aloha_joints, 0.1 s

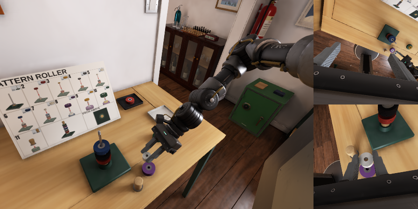R joints 68 54 -123 120 0 -13 -125, 396 -166 96, 26 70 -67, 94 -35 0, 30. L joints 136 8 -128 76 -74 51 150, 570 158 513, 0 0 -100, 0 -100 0, 110. Torso joints 844. Camera 205 89 582, 45 -64 -62, -76 -64 11
[2.371, 0.134, -2.236, 1.331, -1.291, 0.887, 2.619, 1.00, 1.188, 0.947, -2.143, 2.086, -0.004, -0.230, -2.175, 0.28, 0.844]

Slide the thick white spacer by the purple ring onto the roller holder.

[2.371, 0.134, -2.238, 1.329, -1.291, 0.889, 2.617, 1.00, 1.326, 0.926, -2.119, 2.128, -0.115, -0.235, -2.032, 0.00, 0.844]
